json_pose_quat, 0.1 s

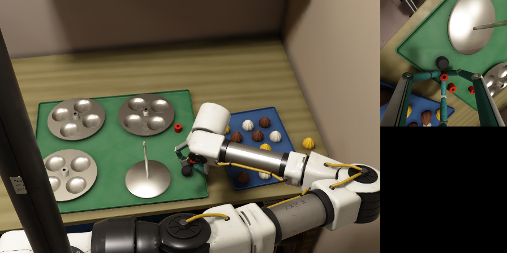R 501 -265 21, 30 12 -95, 89 33 32, 18, tips 0 -15 199, 13 7 199, -14 8 199. Base. Camera -328 -182 1164, 64 -6 -76, -8 -100 1
{"arm": {"position": [0.501, -0.265, 0.021], "rotation": [0.092, 0.562, 0.811, 0.135], "gripper": 0.018, "thumb": [0.000, -0.015, 0.199], "index": [0.013, 0.007, 0.199], "middle": [-0.014, 0.008, 0.199]}, "base": [0.000, 0.000, 0.000]}

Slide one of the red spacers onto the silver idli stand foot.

{"arm": {"gripper": 0.003, "thumb": [0.000, -0.002, 0.194], "index": [-0.005, -0.002, 0.192], "middle": [0.003, -0.002, 0.192]}}
